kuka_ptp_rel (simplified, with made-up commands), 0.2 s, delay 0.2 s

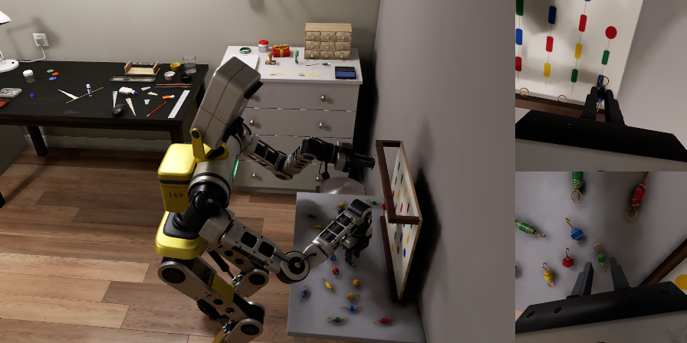R joints 60 14 -59 75 56 -101 95, 507 -74 45, 0 0 -100, 72 70 0, 30. L joints 41 15 -33 123 -9 -84 36, 551 117 304, 98 -1 -21, 1 100 1, 14. Torso joints 311. Base. Camera 333 -1134 1205, -10 79 -61, 99 11 -3

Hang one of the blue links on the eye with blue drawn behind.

R: PTP_REL {A1 -0.82, A2 -0.17, A3 -0.37, A4 -0.75, A5 -0.62, A6 1.19, A7 -0.55}
L: PTP_REL {A1 -0.25, A2 -0.03, A3 -0.06, A4 -1.15, A5 -0.24, A6 1.33, A7 0.24}
L: GRIP(9.3)
